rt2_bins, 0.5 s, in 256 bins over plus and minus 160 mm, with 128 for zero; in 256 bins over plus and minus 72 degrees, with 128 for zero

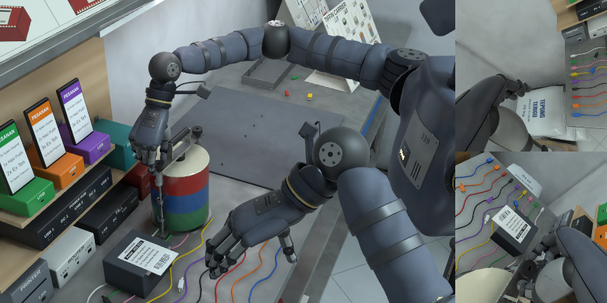R 632 -197 224, -4 -14 -99, 44 89 -14, 21, tips 15 22 124, 15 72 125, 7 44 74, -10 41 66, -21 39 59. L 475 269 375, 0 0 -100, -100 0 0, 96, tips 15 12 123, 21 -106 124, 4 -106 125, -13 -107 122, -28 -104 102. Base. Camera 575 861 973, -8 -82 -56, -100 8 2

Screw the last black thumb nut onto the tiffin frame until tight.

0 128 128 129 132 135 185 215 128 130 128 128 125 127 128 128 128 128 128 128 128 128 128 128 128 128 128 128 128 0 128 128 128 128 128 128 128 128 128 128 128 128 128 128 128 128 128 128
